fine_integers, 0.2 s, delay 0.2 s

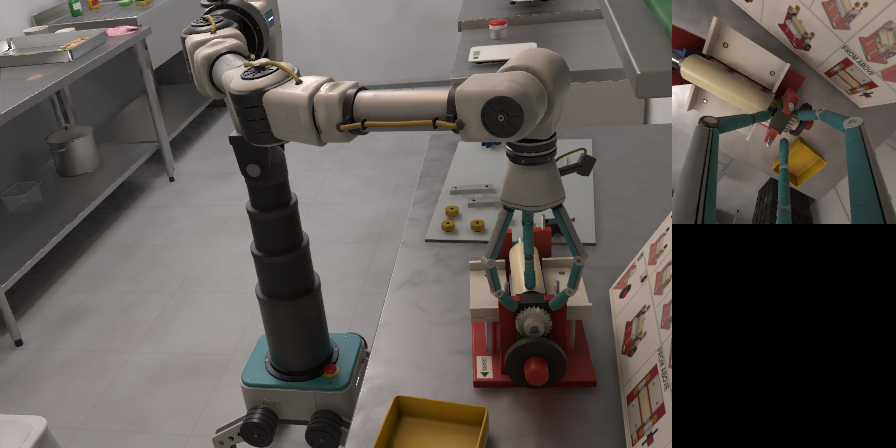R 589 -607 152, -1 0 -100, 8 -100 0, 47, tips 0 -30 199, 26 15 199, -26 15 199. Base. Camera 590 -1459 727, -26 85 -46, 97 22 -13
58913,-60713,15192,31363,1222,-99,4749,0,-2997,19904,2621,1521,19932,-2606,1517,19945,0,0,0

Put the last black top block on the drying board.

58920,-60667,14553,31372,1221,-84,4470,0,-2783,19898,2421,1421,19932,-2406,1417,19945,6,-3,0
